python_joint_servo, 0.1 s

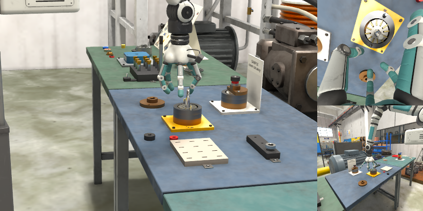R joints -5 56 107 -1 17 -132, 532 41 99, 0 0 -100, -75 66 -1, 57, tips 0 -37 147, 112 -37 130, 21 29 147, -21 29 147, -111 -36 131. Torso joints 913. Base. Camera -222 -1446 542, 40 87 -29, 91 -41 2
arm.servo_j([-0.089, 0.974, 1.868, -0.017, 0.294, -2.312])
arm.gripper.move(0.057)
arm.move_thumb(0.000, -0.037, 0.147)
arm.move_index(0.112, -0.037, 0.130)
arm.move_middle(0.021, 0.029, 0.147)
arm.move_ring(-0.021, 0.029, 0.147)
arm.move_little(-0.111, -0.036, 0.131)
torso.move(0.913)
base.move(0.000, 0.000, 0.000)

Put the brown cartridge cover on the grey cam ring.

arm.servo_j([-0.153, 0.982, 1.863, 0.010, 0.291, -2.238])
arm.gripper.move(0.061)
arm.move_thumb(0.000, -0.039, 0.147)
arm.move_index(0.113, -0.037, 0.129)
arm.move_middle(0.023, 0.031, 0.147)
arm.move_ring(-0.023, 0.031, 0.146)
arm.move_little(-0.113, -0.037, 0.129)
